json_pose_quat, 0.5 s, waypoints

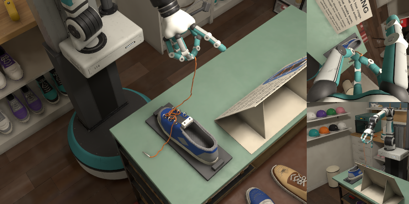R 604 79 366, 59 1 -81, 13 -99 8, 3, tips 0 -8 134, 97 -31 142, 6 7 134, -7 8 134, -93 -30 142. Base. Camera 1087 -420 1114, -48 33 -81, 66 75 -8
{"arm": {"position": [0.604, 0.079, 0.366], "rotation": [0.020, 0.948, 0.073, 0.309], "gripper": 0.003, "thumb": [0.000, -0.008, 0.134], "index": [0.097, -0.031, 0.142], "middle": [0.006, 0.007, 0.134], "ring": [-0.007, 0.008, 0.134], "little": [-0.093, -0.030, 0.142]}, "base": [0.000, 0.000, 0.000]}

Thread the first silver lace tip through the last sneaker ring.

{"arm": {"position": [0.685, 0.020, 0.363], "rotation": [0.006, 0.948, 0.017, 0.316], "gripper": 0.000, "thumb": [0.000, -0.003, 0.130], "middle": [0.002, 0.004, 0.131], "ring": [-0.003, 0.004, 0.130], "little": [-0.094, -0.030, 0.142]}}
